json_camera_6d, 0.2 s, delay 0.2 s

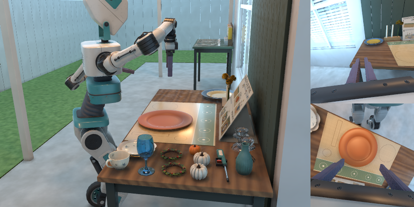R 79 -191 1748, 1 89 46, -2 -46 89, 128. L -175 -246 2407, 97 22 12, 5 31 -95, 16. Base. Camera 679, -3 -95 -31
{"right": {"position": [0.079, -0.191, 1.748], "rotation": [-1.000, 0.016, -0.015, -0.021, -0.456, 0.890], "gripper": 0.128}, "left": {"position": [-0.175, -0.246, 2.407], "rotation": [0.244, -0.926, -0.290, 0.045, 0.309, -0.950], "gripper": 0.016}, "base": [0.000, 0.000, 0.000]}

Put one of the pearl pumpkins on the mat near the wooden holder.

{"right": {"position": [0.101, -0.175, 1.750], "rotation": [-0.887, -0.279, 0.368, 0.460, -0.603, 0.651], "gripper": 0.128}, "left": {"position": [-0.175, -0.247, 2.407], "rotation": [0.244, -0.925, -0.290, 0.045, 0.310, -0.950], "gripper": 0.016}, "base": [0.000, 0.000, 0.000]}
